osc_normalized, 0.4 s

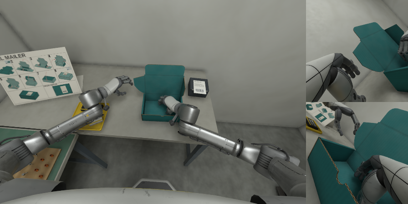R 586 -37 29, 27 19 -94, 77 54 33, 51, tips 13 18 133, 25 86 135, 7 86 135, -11 86 132. L 663 192 112, 51 -43 -75, -57 48 -66, 54, tips 13 -15 134, 25 -85 135, 6 -86 135, -11 -86 131. Base. Head 3 53. Camera 126 5 709, 60 3 -80, 6 -100 0

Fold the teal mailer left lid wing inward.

[0.000, 0.000, 0.000, 0.000, 0.000, 0.000, -0.13, -0.001, -0.016, 0.001, 0.000, 0.000, 0.000, 0.000, 0.000, 0.000, 0.000, 0.000, 0.000, 0.005, -0.022, 0.003, 0.001, -0.014, 0.014, -0.04, 0.000, 0.000, 0.000, 0.000, 0.000, 0.000, 0.000, 0.000, 0.000, 0.000, 0.000, 0.000, 0.000, 0.000, 0.000, 0.000, 0.000]
